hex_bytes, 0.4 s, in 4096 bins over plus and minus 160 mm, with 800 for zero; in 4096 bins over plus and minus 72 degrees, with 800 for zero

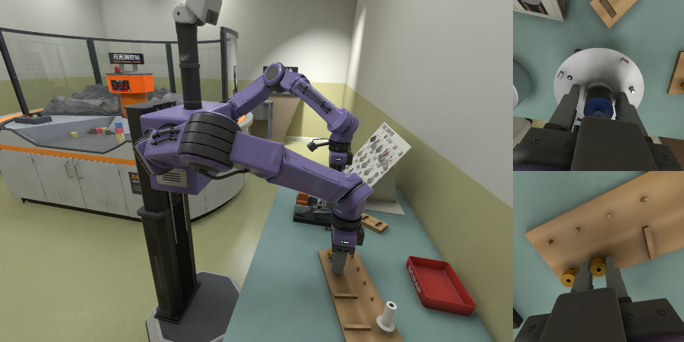R 219 470 493, 0 100 0, -24 0 -97, 23. L 271 370 760, 0 100 0, -24 0 -97, 55. Base. Camera 507, 1 40 92, 100 -2 0

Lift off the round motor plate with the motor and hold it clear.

800800800800800800FFF7FA7FE7FE803803800A52800800800
